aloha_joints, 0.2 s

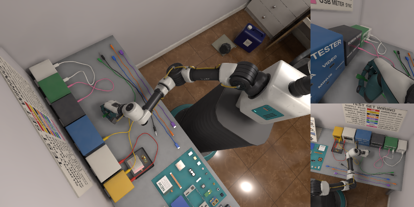R joints 2 46 86 3 -77 119, 410 -632 44, 40 -13 -91, -30 -95 0, 2, tips 19 34 106, 19 58 108, 6 45 62, -10 43 56, -22 42 51. Torso joints 334. Base. Camera 591 -435 1118, -35 0 -94, -51 84 18
[0.037, 0.798, 1.498, 0.045, -1.352, 2.078, 0.02, 0.019, 0.034, 0.106, 0.019, 0.058, 0.108, 0.006, 0.045, 0.062, -0.010, 0.043, 0.056, -0.022, 0.042, 0.051, 0.334, 0.000, 0.000, 0.000]

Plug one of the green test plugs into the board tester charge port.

[0.153, 0.736, 1.379, -0.020, -1.339, 2.039, 0.00, 0.019, 0.041, 0.102, 0.020, 0.049, 0.103, 0.006, 0.044, 0.063, -0.010, 0.042, 0.056, -0.022, 0.042, 0.051, 0.334, 0.000, 0.000, 0.000]
